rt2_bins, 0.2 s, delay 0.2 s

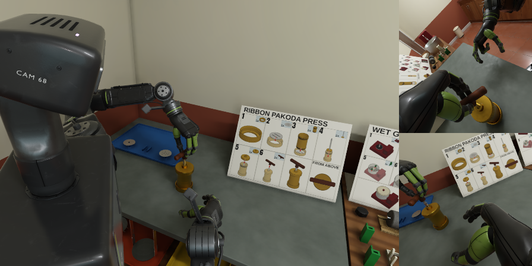R 306 192 95, -28 77 -58, 94 34 0, 74, tips 15 2 124, 24 91 126, 6 91 125, -10 40 66, -22 39 59. L 320 384 168, 3 -6 -100, -56 82 -6, 13, tips 15 -33 125, 24 -61 125, 6 -60 126, -10 -43 56, -22 -41 51. Base. Camera 133 -320 669, 28 82 -50, 96 -29 5

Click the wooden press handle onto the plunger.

0 128 128 128 128 128 128 57 128 128 128 128 128 128 128 128 128 128 128 128 128 128 128 128 128 127 128 128 128 255 128 128 128 128 128 128 128 128 128 128 128 128 128 128 128 128 128 128
